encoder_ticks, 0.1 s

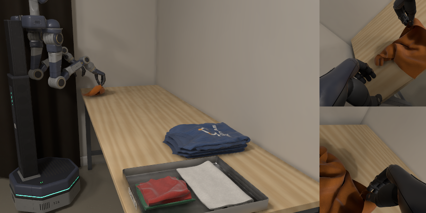R joints -34 6 11 105 -20 -73 27, 474 -91 108, 9 -1 -100, 99 -8 9, 0, tips 14 37 126, 21 53 126, 3 51 127, -13 47 121, -28 49 109. L joints 53 -4 -45 123 16 -86 -28, 401 173 148, 3 -1 -100, -92 38 -4, 40, tips 15 -19 124, 21 -75 126, 4 -74 125, -13 -75 121, -27 -76 110. Torso joints 681. Base. Camera -544 -2214 577, 59 76 -27, 80 -60 2
1665,2114,2168,3240,1818,1221,2356,0,14,37,126,21,53,126,3,51,127,-13,47,121,-28,49,109,2648,2002,1535,3450,2232,1071,1735,40,15,-19,124,21,-75,126,4,-74,125,-13,-75,121,-27,-76,110,681,0,0,2048

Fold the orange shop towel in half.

1669,2117,2170,3238,1822,1223,2350,0,16,55,120,21,45,124,4,44,123,-13,47,122,-28,50,109,2642,1997,1530,3447,2222,1080,1740,40,15,-19,125,21,-75,126,4,-74,126,-13,-75,121,-27,-76,110,681,0,0,2048
